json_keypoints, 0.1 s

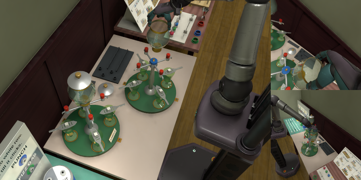R 485 -265 459, 0 -1 -100, 99 12 0, 83, tips 15 -2 125, 24 96 126, 6 96 125, -10 43 56, -22 42 51. Base. Camera 143 721 1335, 25 -53 -81, -89 -45 2
{"arm": {"points": [484.4, -264.4, 578.6, 433.7, -271.3, 458.6, 535.6, -258.8, 458.7], "thumb": [15.3, -1.7, 124.8], "index": [24.1, 95.7, 125.9], "middle": [5.9, 96.3, 125.4], "ring": [-10.4, 43.1, 55.6], "little": [-22.0, 41.5, 50.8]}, "base": [0.0, 0.0, 0.000]}

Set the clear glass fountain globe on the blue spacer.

{"arm": {"points": [472.4, -206.1, 600.0, 429.2, -212.9, 479.9, 516.1, -198.4, 480.1], "thumb": [16.1, 33.2, 123.6], "index": [22.9, 77.7, 126.9], "middle": [6.0, 79.0, 124.3], "ring": [-10.6, 43.4, 55.4], "little": [-21.6, 41.5, 50.8]}, "base": [0.1, -0.2, 0.000]}
